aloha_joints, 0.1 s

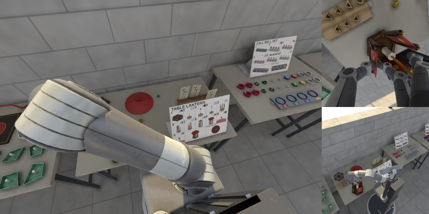R joints -70 38 -34 100 3 68 134, 434 359 991, -9 -13 -99, -57 -81 16, 0, tips 0 -10 175, 30 95 176, 0 10 177, -30 95 176. Torso joints 821. Base. Camera 9 133 1681, 55 -19 -81, -33 -95 0
[-1.219, 0.671, -0.585, 1.738, 0.049, 1.190, 2.341, 0.00, 0.000, -0.010, 0.175, 0.030, 0.095, 0.176, 0.000, 0.010, 0.177, -0.030, 0.095, 0.176, 0.821, 0.000, 0.000, 0.000]

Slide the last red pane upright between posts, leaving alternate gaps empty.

[-1.207, 0.710, -0.566, 1.753, 0.100, 1.122, 2.345, 0.00, 0.000, 0.014, 0.162, 0.030, 0.094, 0.176, 0.000, -0.027, 0.155, -0.030, 0.095, 0.177, 0.821, 0.000, 0.000, 0.000]
